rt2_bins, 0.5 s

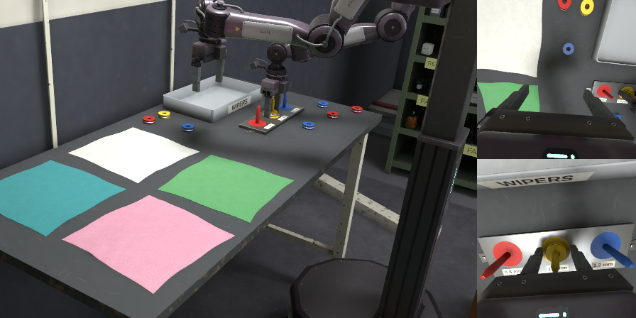R 456 -45 24, 0 0 -100, -1 -100 0, 56. L 522 267 184, 0 0 -100, 0 -100 0, 110. Base. Camera -303 1568 671, 43 -80 -43, -86 -51 8

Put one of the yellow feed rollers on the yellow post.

0 128 128 156 128 128 128 126 128 128 128 128 128 128 0 128 128 128
